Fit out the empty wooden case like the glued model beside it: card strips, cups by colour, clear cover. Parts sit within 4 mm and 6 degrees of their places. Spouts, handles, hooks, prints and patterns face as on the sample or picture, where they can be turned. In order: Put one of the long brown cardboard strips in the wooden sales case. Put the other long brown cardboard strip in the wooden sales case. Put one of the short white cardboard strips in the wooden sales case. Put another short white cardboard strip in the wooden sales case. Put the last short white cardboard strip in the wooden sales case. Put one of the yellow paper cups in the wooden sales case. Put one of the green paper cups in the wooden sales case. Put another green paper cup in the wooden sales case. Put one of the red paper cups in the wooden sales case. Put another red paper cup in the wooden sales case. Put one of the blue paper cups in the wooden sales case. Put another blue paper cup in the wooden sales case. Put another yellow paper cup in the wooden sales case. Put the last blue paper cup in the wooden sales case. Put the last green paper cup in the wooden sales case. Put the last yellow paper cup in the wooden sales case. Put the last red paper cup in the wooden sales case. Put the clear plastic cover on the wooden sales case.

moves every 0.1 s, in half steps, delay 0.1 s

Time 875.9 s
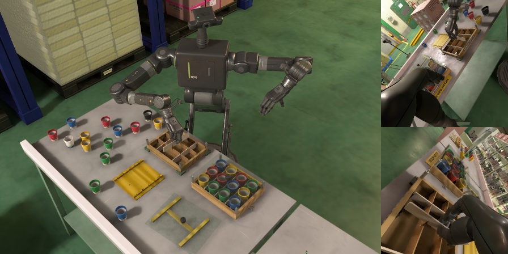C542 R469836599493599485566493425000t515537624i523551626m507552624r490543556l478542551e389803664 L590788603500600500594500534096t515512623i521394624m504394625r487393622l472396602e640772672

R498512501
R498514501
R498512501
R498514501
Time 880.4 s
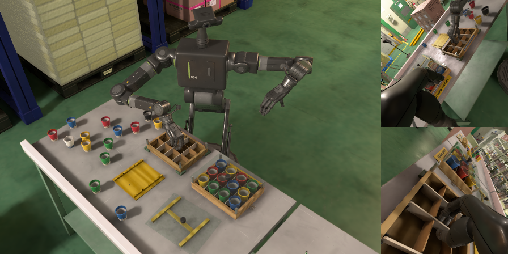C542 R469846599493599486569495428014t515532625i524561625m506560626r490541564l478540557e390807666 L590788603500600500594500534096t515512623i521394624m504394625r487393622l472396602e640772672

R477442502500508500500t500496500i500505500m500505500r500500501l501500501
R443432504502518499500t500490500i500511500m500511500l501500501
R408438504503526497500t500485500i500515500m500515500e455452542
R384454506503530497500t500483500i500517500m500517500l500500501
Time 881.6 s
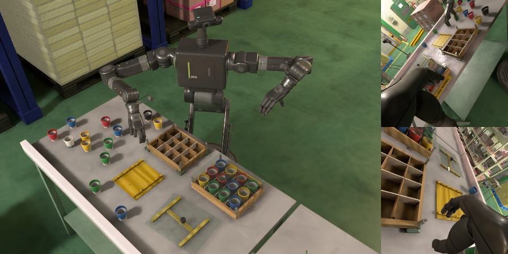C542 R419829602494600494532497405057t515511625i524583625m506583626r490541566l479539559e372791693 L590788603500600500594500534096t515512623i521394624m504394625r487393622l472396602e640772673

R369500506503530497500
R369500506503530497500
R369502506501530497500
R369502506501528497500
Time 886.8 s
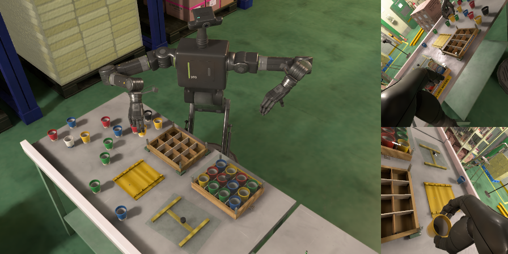C542 R428815604500600500507500400041t515519624i524575626m506575625r490541560l479541554e374788685 L590788603501600500594500534096t515512623i521394624m504394625r487393622l472396602e640772672

R564556500499490498500
R533554501500492500500t501504500i499497499m500498500
R509534500
hold
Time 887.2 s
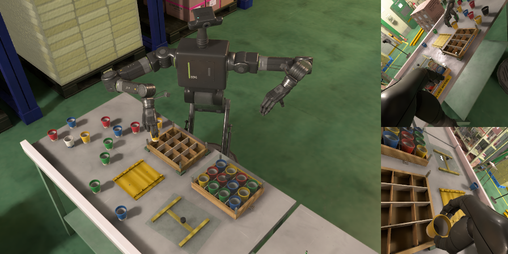C542 R441825604500600500513500401041t515519624i524575626m506574625r490541560l479541554e378793678 L590788603500600500594500534096t515512623i521394624m504394625r487393622l472396602e640772672

hold
hold
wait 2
R496498502
hold
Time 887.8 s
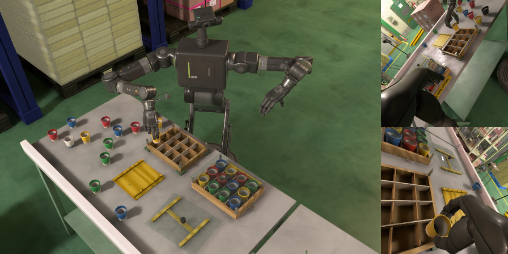C542 R442827604500600501514501401041t515519624i523574625m506574625r490541560l479541554e378794678 L590788603500600500594500534096t515512623i521394624m504394625r487393622l472396602e640772672

hold
hold
R496514502499500498500
R496530502498500496500
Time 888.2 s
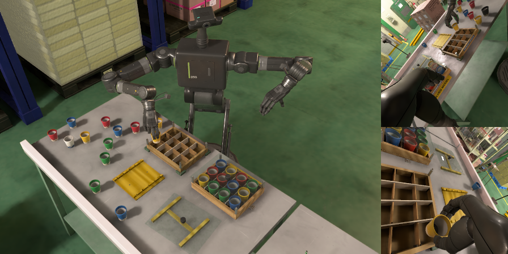C542 R442827604500600501514501401041t515519624i523574625m506574625r490541560l479541554e378794678 L590788603500600500594500534096t515512623i521394624m504394625r487393622l472396602e640772672

R496546502
R496546502
R498540501
R498530501t500503500i500499500
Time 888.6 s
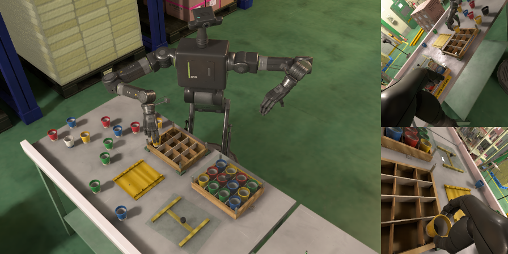C542 R441835604501600500514500401041t515519624i523574625m506574625r490541560l479541554e378796680 L590788603500600500594500534096t515512623i521394624m504394625r487393622l472396602e640772672

R500522500t500501500m500499500
R500516500t500499500i500501500m500501500
Rt500499500i500501500m500502500
R498502501t500498500i500502500m500502500
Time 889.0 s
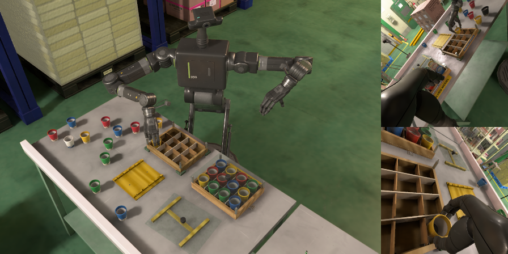C542 R441839604501600500514500401043t515518625i523575625m506575625r490541560l479541554e378798681 L590788603500600500594500534096t515512623i521394624m504394625r487393622l472396602e640772672

Rt500497500i500503500m500503500
Rt500494500i500506500m500506500r500500501l500500501
Rm500506500r500500502l500500502
R498496501t500496500i500504500
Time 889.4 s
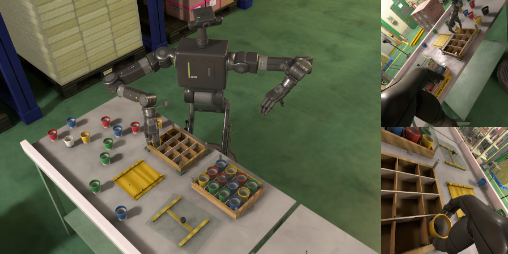C542 R441839604501600500514500401052t515513625i523580625m506580625r490541561l479541555e378799681 L590788603500600500594500534096t515512623i521394624m504394625r487393622l472396602e640772672

R498480501m500502500r500500502l500500502
R492464501r500500502
R463454501500498500500l500500502
R431458502500496500500r500500502
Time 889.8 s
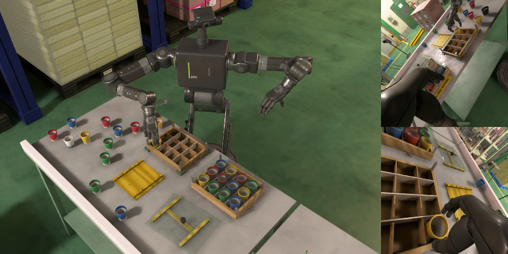C542 R441835604501600500514500401057t515511625i523583625m506583625r490541563l478540557e378798681 L590788603500600500594500534096t515512623i521394624m504394625r487393622l472396602e640772672

R401470505500494500500l500499501
R389482506500494500500r500499501
R382494506500494500500r500499501
R382498506500494500500l501499501
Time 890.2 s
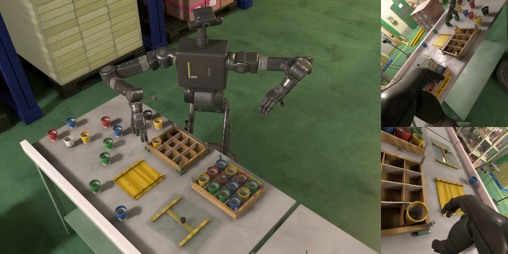C542 R423830605501600500518500402058t515510625i523583625m506583625r490541565l478540559e373792691 L590788603500600500594500534096t515512623i521394624m504394625r487393622l472396602e640772672

R382500506500494500500
R384500506498494501500
R384502506498494501500
R384504506499494503500e495478533
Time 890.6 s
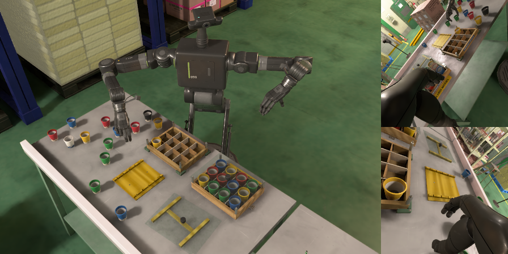C542 R402830606501600500522499402058t515510625i523583625m506583625r490540566l479539560e370787703 L590788603500600500594500534096t515512623i521394624m504394625r487393622l472396602e640772672

R386504505501494502500
R392504504501494502500
R414508503500494500500
R437508502
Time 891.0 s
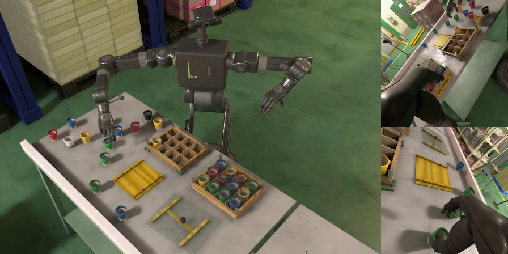C542 R381831607501600500525500403058t515510625i523583625m506583625r490540566l479539560e369784707 L589788604501600500594500534096t515512623i521394624m504394625r487393622l472396602e640772673

R468506501
R487502501
hold
R500498500
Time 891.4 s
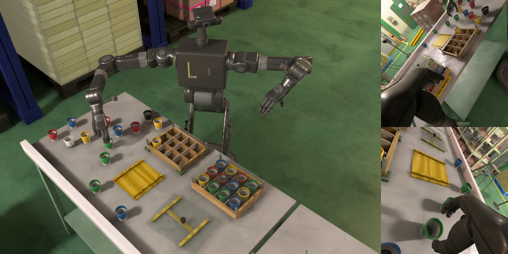C542 R375832608501600499526499404058t515510625i523583625m506583625r490540566l479539560e369784708 L589788603500600500594500534096t515512623i521394624m504394625r487393622l472396602e640772673

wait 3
R502500499
hold
hold
R502498499
hold
hold
R499514498501498502500
R501528497
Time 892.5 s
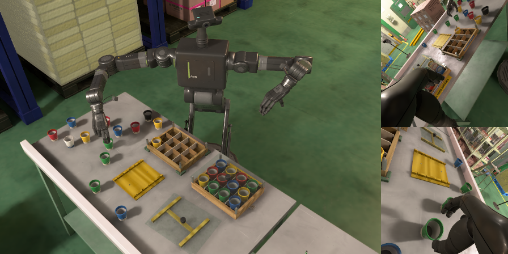C542 R375832608500600500526499404058t515510625i523583625m506583625r490540566l479539560e369785708 L589788603501600500594500534096t515512623i521394624m504394625r487393622l472396602e640772673

R502540499
R500536500t500502500i500497500m500497500
R500528500t500505500i500495500m500495500
R500520500i500495500m500495500
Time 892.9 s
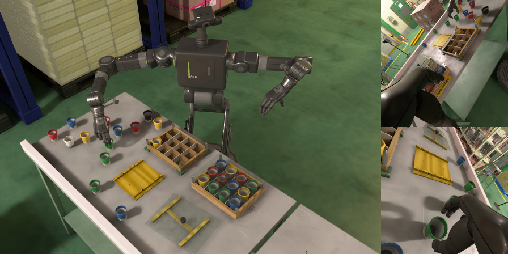C542 R375838607500600500527500404057t515511625i523582625m506582625r490540566l479539560e369786707 L589788603501600500594500534096t515512623i521394624m504394625r487393622l472396602e640772673

Rt500504500i500495500m500495500
Rt500504500i500495500m500495500
Rt500504500i500495500m500495500
R500494500t500499500i501500500m500498500
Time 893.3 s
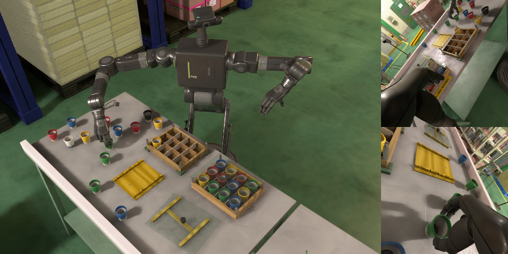C542 R375841607500600500527500404046t515515625i523576625m506576625r490540566l479539560e370787707 L589788603501600500594500534096t515512623i521394624m504394625r487393622l472396602e640772673

R504476498t500504499i500499499r500500499l500500499
R514454498500502500500t500506499i500499500m500499499r500500497l500500498
R542434492500504500500t500507499i500497500m500498499l500500497
R573428487500504500500m500497499r500500497
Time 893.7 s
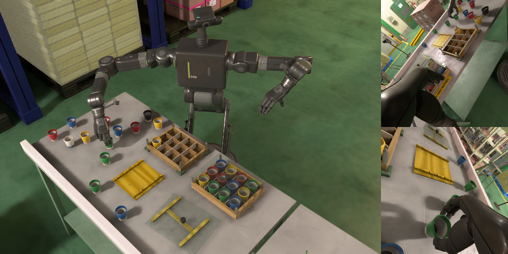C542 R376837607500600500527500404044t515516624i524575625m506575625r490540565l479539559e369786707 L589788603501600500594500534096t515512623i521394624m504394625r487393622l472396602e640772673

R599432482500504500500r500500497l501501498
R609444480500504500500r500501498
R617456478500506500500l500501498
R617464478500506500500e510506443
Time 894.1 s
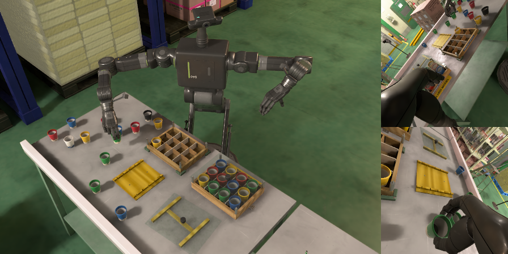C542 R392825604500600500524500403043t515517624i524574625m506574625r491540561l479540556e370785703 L590788604501600500594500534096t515512623i521394624m504394625r487393622l472396602e640772673

R619468477500506500500e514504433
R620472479
R622476478499504498500t501504500r499501499
R622482478499504498500
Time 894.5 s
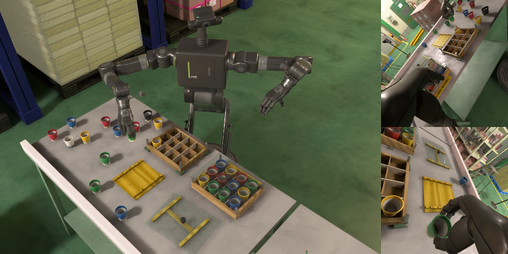C542 R414819600499600500521500402042t515517624i524574625m506574625r491541561l479540554e372787691 L590788603501600500594500534096t515512623i521394624m504394625r487393622l472396602e640772673

R624490478500506500500
R622498478500506500500t501505500i499496500m500497500
R616518479500506500500e550514412
R604536482
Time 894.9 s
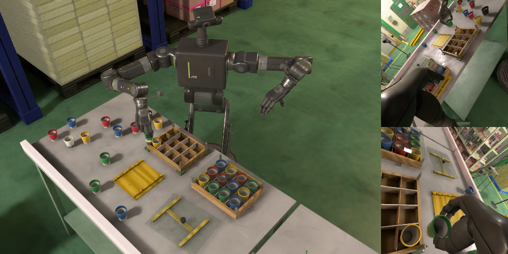C542 R437817596499600500518500402042t515517625i524574626m506574625r490542560l479540554e379790674 L590788603501600500594500534096t515512623i521394624m504394625r487393622l472396602e640772673

R572548490500504500500
R540548495
R511532500
R501516502
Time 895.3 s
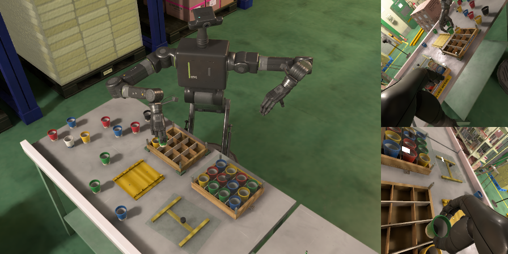C542 R452825593499600500515500401041t516517625i524573626m506573625r490542560l479540554e386794664 L590788603500600500594500534096t515512623i521394624m504394625r487393622l472396602e640772673

Rt499506499
hold
hold
R498498501
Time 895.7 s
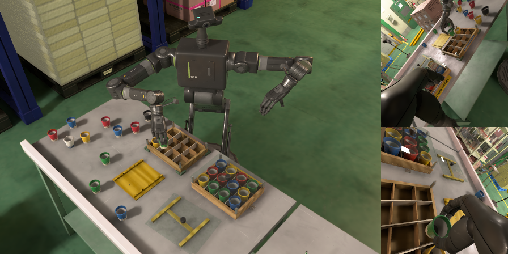C542 R453827593499600500515500401041t515518625i524573626m506573625r490542560l479540554e387795664 L590788603500600500594500534096t515512623i521394624m504394625r487393622l472396602e640772673

hold
R495498502
hold
hold
hold
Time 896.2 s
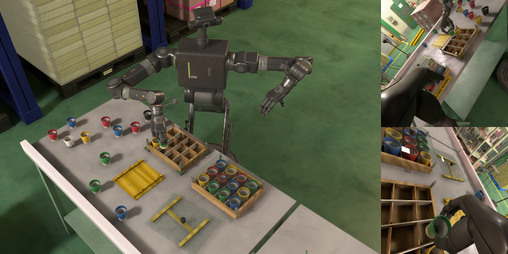C542 R452827593499600500515500401040t514518624i523573626m506573625r490542560l479540554e386795664 L590788603500600500594500534096t515512623i521394624m504394625r487393622l472396602e640772673

R498514501499502498500t501504499i500497499
R498530501498502496500
R499544503
R498544501
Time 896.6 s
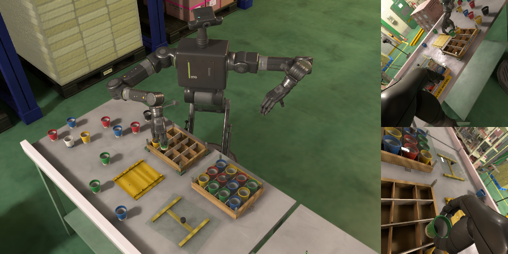C542 R453830593501600499514499401040t515518624i524573625m506573625r490542560l479540554e386796665 L590788603500600500594500534096t515512623i521394624m504394625r487393622l472396602e640772673

R498540501
R498530501t501504500i500498500
R498522501t500501500i500499500m500499500
R498516501t500499500i500501500m500501500
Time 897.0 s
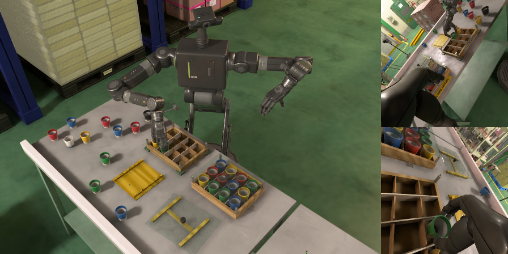C542 R453837593501600499514499401041t515517624i524573625m506573625r490542560l479540554e386800667 L590788603500600500594500534096t515512623i521394624m504394625r487393622l472396602e640772673

Rt500499500i500501500m500502500
R498502501t500498500i500502500m500502500
Rt500498500i500503500m500503500
Rt500495500i500507500m500507500r500500501l500500501
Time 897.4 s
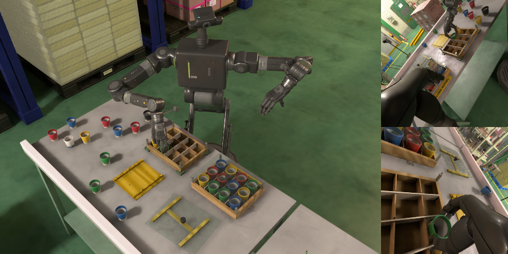C542 R453839593501600499514499401045t515515624i524575625m506575626r490542560l479540554e387801667 L590788603500600500594500534096t515512623i521394624m504394625r487393622l472396602e640772673

Rt500495500i500507500m500508500r500500502l500499502
R498496501t500497500i500505500l501498503
R498480501r500500502l501499503
R492462501r500500502
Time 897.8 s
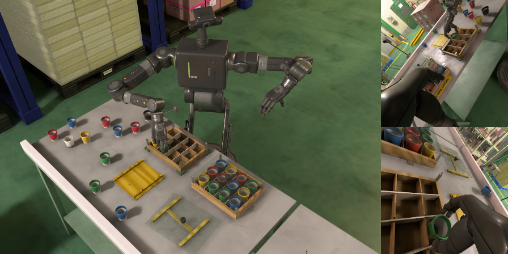C542 R453839593501600499514499401057t515511624i524582625m506583626r490542562l479539557e387801667 L590788603500600500594500534096t515512623i521394624m504394625r487393622l472396602e640772673

R465450496500498500500r500500502
R432454491502496499500r500500502l500500501
R400464483502496499500l500500501e462466543
R387480483500496500500r500499501e463470549
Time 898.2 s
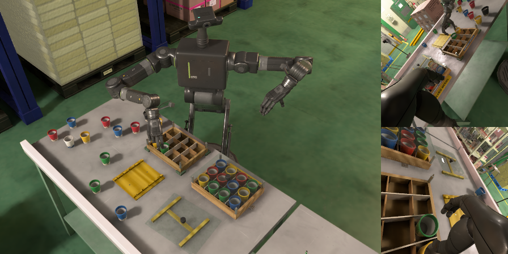C542 R445831592501600499515499401057t515511624i524582625m506583626r490542565l479539559e384797669 L590788603500600500594500534096t515512623i521394624m504394625r487393622l472396602e640772673

R383490482500494500500r500499501
R383496482500494500500
R382498480500494500500
R384502480500494500500
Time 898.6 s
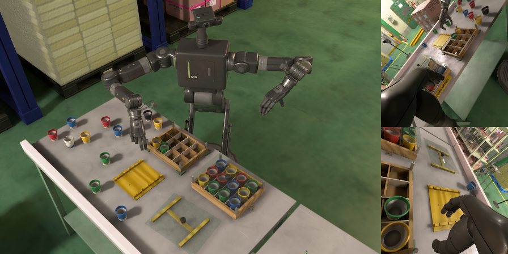C542 R424829589501600500519500402057t515511624i524582625m506583626r490541566l479539559e378792678 L590788603500600500594500534096t515512623i521394624m504394625r487393622l472396602e640772672

R384502480
R384504481501496502500
R383506482499494503500
R384504481
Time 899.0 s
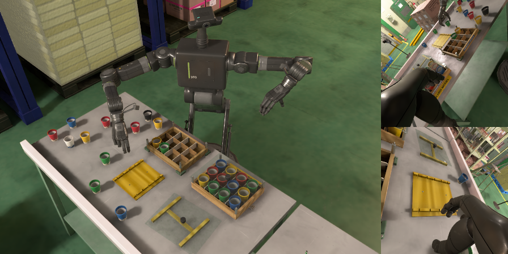C542 R402830585501600500522500402057t515511624i524582625m506583626r490541566l479539559e376791683 L590788603500600500594500534096t515512623i521394624m504394625r487393622l472396602e640772672

R386506481498494501500
R393508482500494500500e506494484
R413508486
R436508489
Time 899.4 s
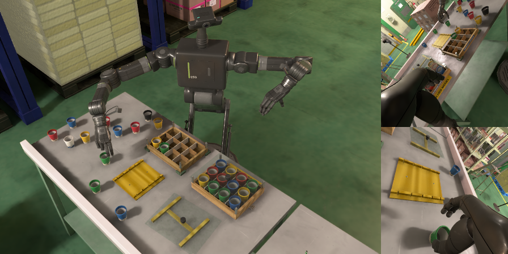C542 R381831582501600500526500403057t515511624i524582625m506583626r490541566l479539559e376791681 L589788603500600500594500534096t515512623i521394624m504394625r487393622l472396602e640772672

R467504495499498503500
hold
hold
hold
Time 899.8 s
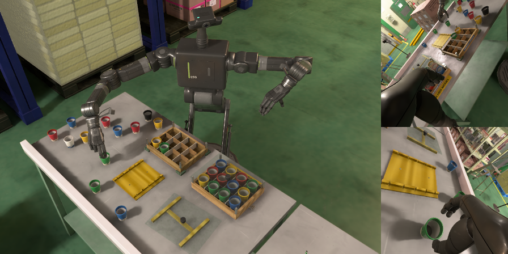C542 R375832580500600500527500404057t515511624i524582625m506583626r490541566l479539559e377791679 L589788603501600500594500534096t515512623i521394624m504394625r487393622l472396602e640772672

hold
hold
R503500501
hold
hold
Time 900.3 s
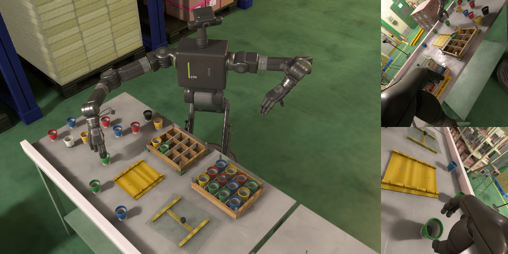C542 R376832580500600500527500404057t515511624i524582625m506583626r490541566l479539559e377791679 L589788603501600500594500534096t515512623i521394624m504394625r487393622l472396602e640772672

hold
R498514501
R498528501
R500538500
R500532500t500503500i500497500m500497500
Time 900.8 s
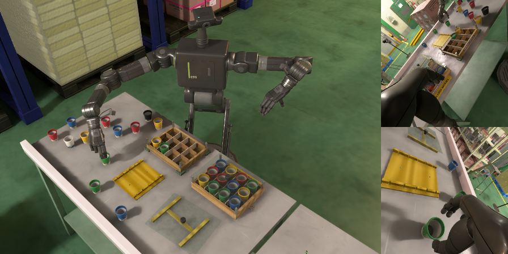C542 R375835580500600500527500404057t515511624i524582625m506583626r490541566l479539559e377792679 L590788603500600500594500534096t515512623i521394624m504394625r487393622l472396602e640772672

R500528500t500506500i500495500m500495500
R500520500i500495500m500495500
R501510502t500505500i500495500m500494500
Rt500504500i500495500m500494500
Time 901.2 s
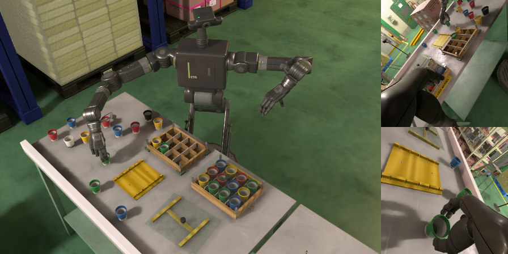C542 R375841580500600500527500404048t515515624i524578625m506579626r490541566l479539559e377794679 L589788603501600500594500534096t515512623i521394624m504394625r487393622l472396602e640772672

Rt500499500i500495500m500494500
R500496500t500502500i500499500m500499499
R504478500t500506500i499500500m500499499r500500498l500501498
R513458501m500500499r500500497l501500497
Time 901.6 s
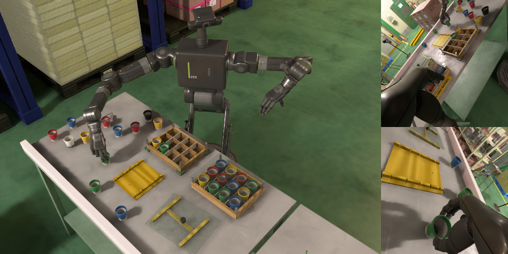C542 R376841580500600500527500404045t515515624i524574626m506574626r490541566l479539559e377794680 L589788603501600500594500534096t515512623i521394624m504394625r487393622l472396602e640772672

R543440503500502500500t501507499i500498499m500498499r500500497l501500497
R572436505502504499500i500496499m500496499r500500497l501501498
R598442504502506499500t500505499
R607452505m500496500r500501498l500501499
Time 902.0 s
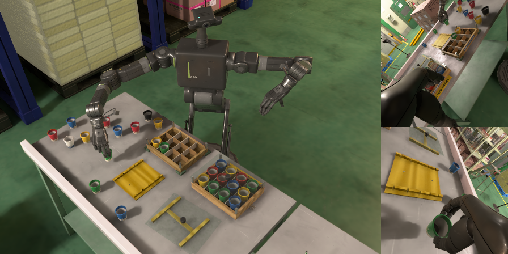C542 R382832580500600500526500403042t515518624i524575625m506575625r490541562l479539556e377792680 L589788603501600500594500534096t515512623i521394624m504394625r487393622l472396602e640772672

R614462504500504500500e502488490
R616468505499504498500e505488482
R616474505499506498500
R616478505
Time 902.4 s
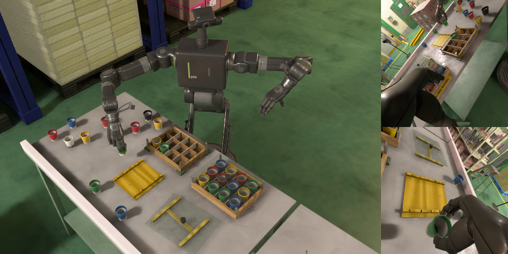C542 R403824581500600500523500403041t515518624i524574625m506574625r490541560l479540555e377789678 L590788603501600500594500534096t515512623i521394624m504394625r487393622l472396602e640772672

R616480505500504500500
R616482505500504500500
R618486504500504500500
R618488504502504499500
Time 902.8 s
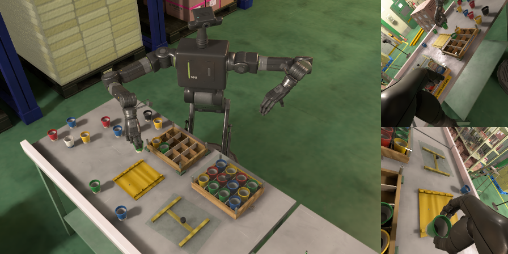C542 R425821582500600500520500402041t515518624i524574625m506574625r490541560l479540555e380789672 L590788603500600500594500534096t515512623i521394624m504394625r487393622l472396602e640772672

R618494504502504499500e543498439
R618498504499504498500
R614510504499504498500
R605524506500504500500
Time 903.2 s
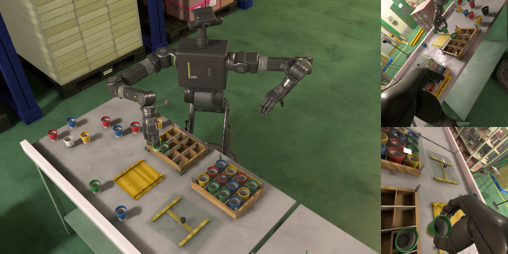C542 R447820582500600500517500401041t515518624i524573625m506574625r490541560l479540555e388790661 L590788603500600500594500534096t515512623i521394624m504394625r487393622l472396602e640772672

R575536506500504500500
R544538505
R514526502
hold
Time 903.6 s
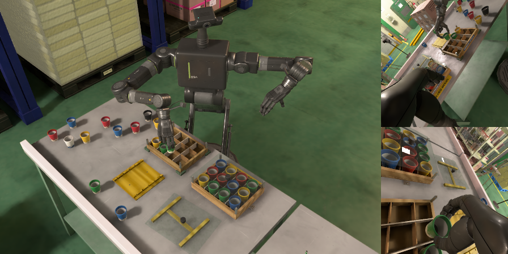C542 R463825583500600500514500401041t515518624i524573625m506574625r490541560l479540555e396793653 L590788603500600500594500534096t515512623i521394624m504394625r487393622l472396602e640772672

R498500501500502500500
hold
hold
hold
